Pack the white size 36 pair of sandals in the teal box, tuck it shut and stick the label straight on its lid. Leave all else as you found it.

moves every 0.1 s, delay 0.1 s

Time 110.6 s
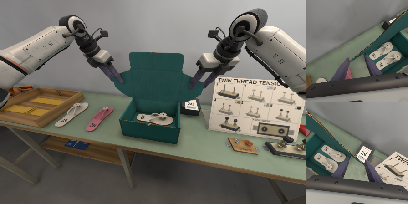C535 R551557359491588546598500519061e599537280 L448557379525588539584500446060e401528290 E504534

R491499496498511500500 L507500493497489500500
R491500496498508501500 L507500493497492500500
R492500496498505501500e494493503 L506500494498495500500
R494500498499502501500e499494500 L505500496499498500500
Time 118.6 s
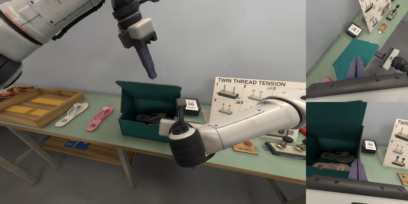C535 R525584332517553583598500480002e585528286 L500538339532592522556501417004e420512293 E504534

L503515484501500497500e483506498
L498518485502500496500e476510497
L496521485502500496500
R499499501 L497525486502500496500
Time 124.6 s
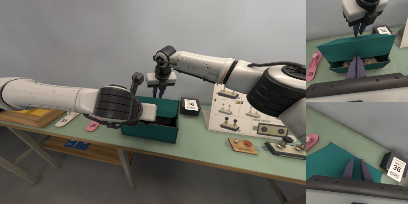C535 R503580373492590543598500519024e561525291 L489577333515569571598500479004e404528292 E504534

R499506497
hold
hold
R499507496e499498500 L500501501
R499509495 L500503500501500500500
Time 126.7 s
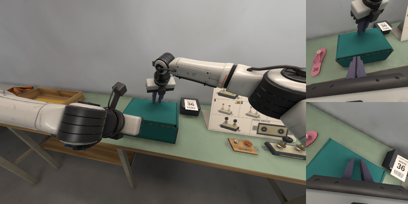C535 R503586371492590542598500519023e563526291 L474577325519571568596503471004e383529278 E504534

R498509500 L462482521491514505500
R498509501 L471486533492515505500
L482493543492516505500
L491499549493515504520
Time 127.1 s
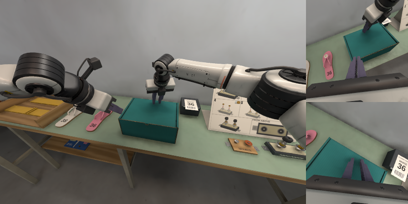C535 R503586371493590542598499519024e562527291 L459569335526581553587504450004e375528269 E504534

L496502550493515504500
L497502548494515504500
L497502541495513503500
L498502533496510502500
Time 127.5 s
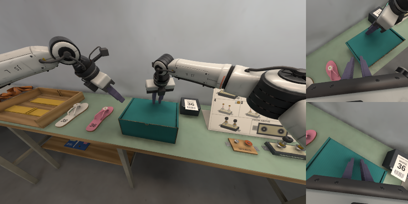C535 R502586371493591542598499519024e562527291 L458569354532587538575502434024e383528278 E504534

L499502524498507501500
L499502517499505501500
L499501509
L500501503
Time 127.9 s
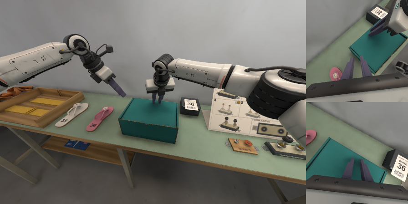C535 R503586371493591542598499519024e562527291 L457569365535589530566500425024e392529285 E504534

hold
hold
hold
hold
L499502503
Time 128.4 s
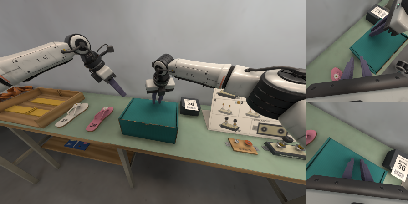C535 R502586371493591542598499519024e562527291 L457569365534589530566500425024e392529285 E504534

hold
hold
hold
R499500501502497498526
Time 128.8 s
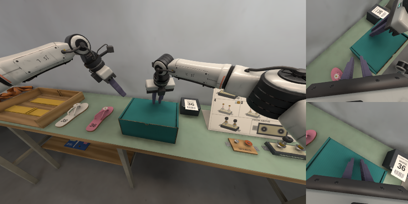C535 R502586371493591542598499519024e562527291 L457569365534589530566500425024e392529285 E504534

R500490501504493496500
R507478500506490493500
R517471498508487490500
R530480494509485487500
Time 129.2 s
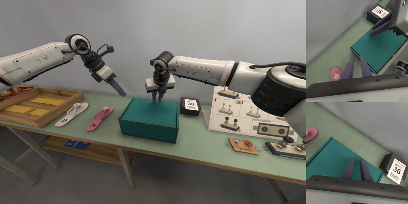C535 R504582370495589546596492527030e564523290 L457570365534589530566500425024e392529285 E504534

R542492491510484485500
R548499490510483484500
R549500489509483482500
R548502489508484481500
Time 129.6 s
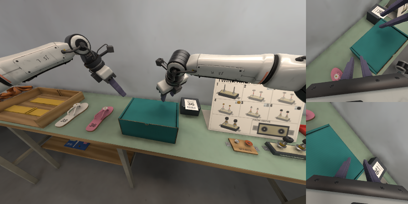C535 R523576367501580560579463548050e586517283 L457570365534589530566500425024e392529285 E504534

R548503489508485481500e538494478
R548506490508486481500e534496478
R545511491508486480500
R538519495507488481500
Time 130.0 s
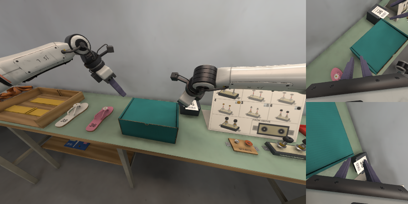C535 R544578362508570571552436557050e602516273 L457570365534589530566500425024e392529285 E504534

R529525499505490482500
R519527502504492484500
R510526504504493487500
R505522504503494489500
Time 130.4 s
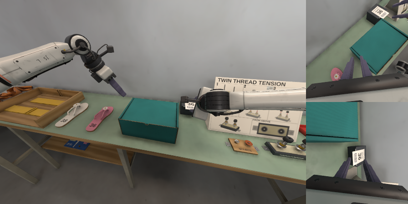C535 R554587361513562578527422557050e605520272 L457570365534589530566500425024e392529285 E504534

R503517503503496491500e494506507
R501512502502498494500
R500508502501499497500
R501504501500499498500
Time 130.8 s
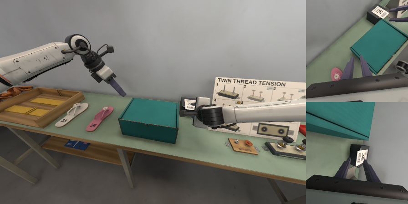C535 R556595363516556581512417555050e603524275 L457570365534589530566500425024e392529285 E504534

hold
hold
R502500511
R504500521
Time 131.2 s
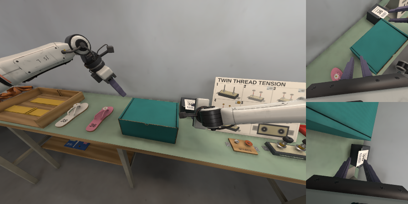C535 R556596364516556581510417555050e603525275 L457570365534589530566500425024e392529285 E504534

R504500522
R503500517
R502500509
R501500503
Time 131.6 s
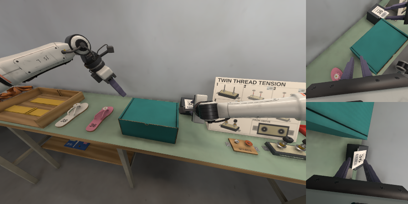C535 R558596372517556581511417555050e601526277 L457570365534589530566500425024e392529285 E504534

hold
R500500500500500500460
R499500500500500500460
R499500500500500500460
R500500500500500500460
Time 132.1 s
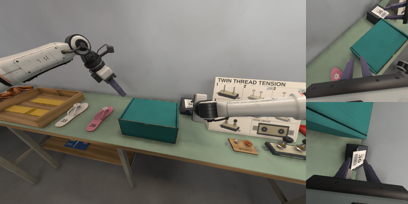C535 R558596372516556581511417555029e601526277 L457570365534589530566500425024e392529285 E504534

hold
hold
hold
hold
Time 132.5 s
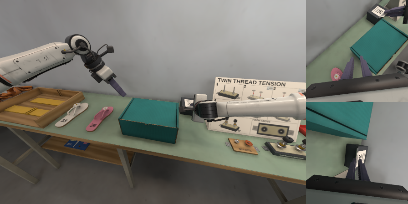C535 R558596372516556581510417555004e601525277 L457570365534589530566500425024e392529285 E504534

hold
hold
R499490497
R499477494e503484493
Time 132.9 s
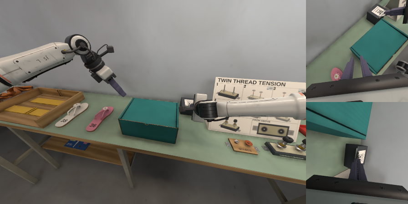C535 R558595373517556581510417555000e601525276 L457570365534589530566500425024e392529285 E504534

R499462493e504476489
R498455492e504475487 Le499496500
R495452491e503475487
R490453490e500476489
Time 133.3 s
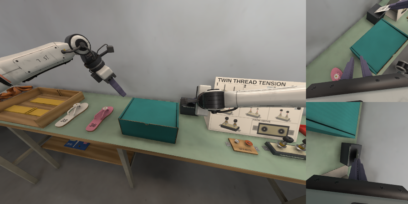C535 R557579369516556581511417555000e603514271 L457570365534589530566500425024e392528285 E504534

R478462488e490478497
R466472487501501500500e480481505
R458484488e472486512
R454494488e466489515
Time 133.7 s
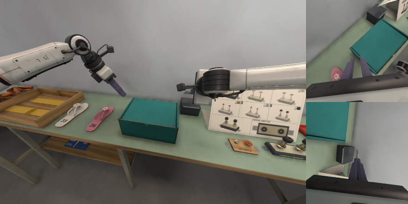C535 R548565364516556582511417554000e599508271 L457570365534589530566500425024e392528285 E504534

R452499488
R451500488501500500500
R451502489
R451502489501500500500
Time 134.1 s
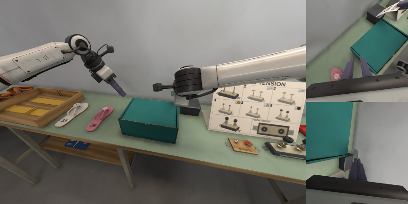C535 R525563358517555582511416554000e578504279 L457570365534589530566500425024e392528285 E504534

R452503488501500500500
R454503488501500500500
R459503490e461500504
R466503492
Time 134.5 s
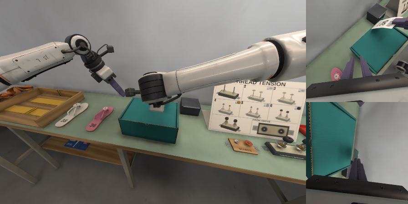C535 R504564353517554583511416552000e560504283 L457570365534589530566500425024e392528285 E504534

R477501495501500500500
R485501497
R493501498
hold
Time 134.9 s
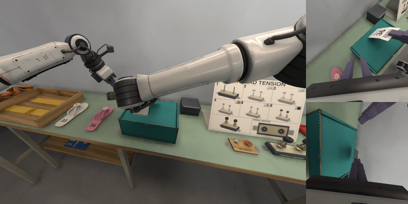C535 R495565352518553583511415552000e553505283 L457570365534589530566500425024e392528285 E504534

R500500500
hold
R500501500
R500509499
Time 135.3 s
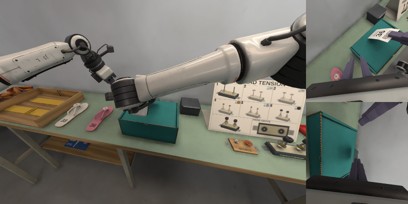C535 R495565351518553583511415552000e553505284 L457570365534589530566500425024e392528285 E504534

R500517498 L502500500
R499520496 L512503500
R499519494 L524505500
R498519491 L533507500
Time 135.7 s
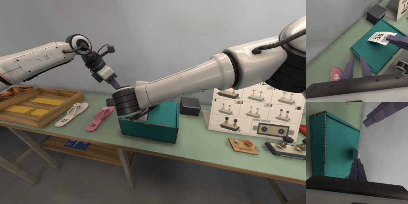C535 R495572350518553583511415552000e552509285 L460570365534589530566500425024e395528287 E504534

R497518489 L537508500
R498518489 L539509500
R498518490 L540509500
R498516492 L539509500
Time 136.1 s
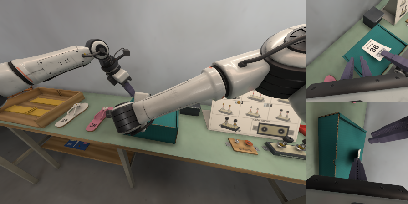C535 R494579346518553583511415552000e550511286 L475573365534589530566500425024e401528291 E504534

R499514495 L539509500
R500509498 L538511500
L535514500
L525518500
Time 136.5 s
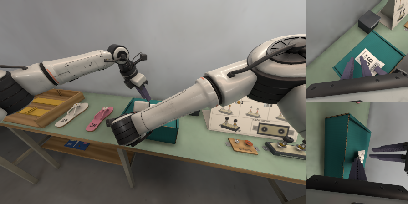C535 R493585344517553583511415552000e548514287 L494579365534589530566500425024e415529296 E504534

L514522501
L506520501
L502515501
L500509500
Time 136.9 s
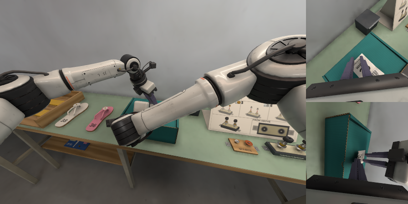C535 R493585344518553583511415552000e548514287 L499586366534589531566500425024e418532298 E504534

hold
hold
R500498500500500500514
R500497501
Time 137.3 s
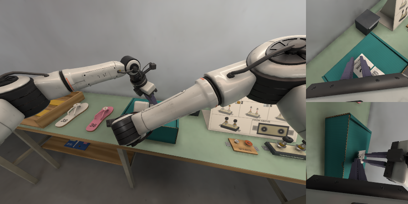C535 R493585344518553583511415552000e548514287 L499586366534588531566501425024e418532298 E504534

R500496502
R500495502
R501495503
R500498499
